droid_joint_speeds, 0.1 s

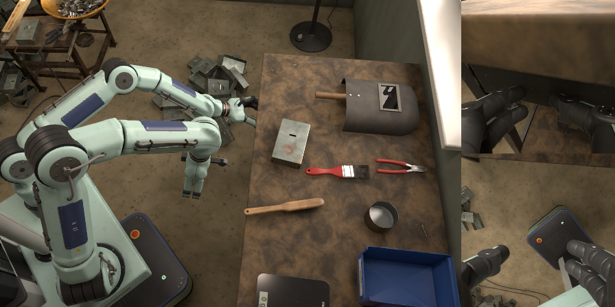R joints -64 39 -68 113 6 74 99, 466 -125 1003, -15 15 -98, -70 -71 0, 80, tips 0 -52 177, 15 50 178, -15 50 178. L joints -1 73 3 73 152 26 -108, 904 29 791, 80 -37 -47, -42 -91 0, 30, tips 0 27 177, 15 -25 178, -15 -25 179. Torso joints 491. Camera 284 -605 2083, 27 39 -88, 79 -61 -3

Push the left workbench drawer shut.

[0.00, 0.00, 0.00, 0.00, 0.00, 0.00, 0.00, 0.48, 0.000, 0.000, 0.000, 0.000, 0.000, 0.000, 0.000, 0.000, 0.000, -0.01, 0.03, 0.00, -0.06, 0.01, -0.03, 0.02, 0.80, 0.000, 0.000, 0.000, 0.000, 0.000, 0.000, 0.000, 0.000, 0.000, 0.000]
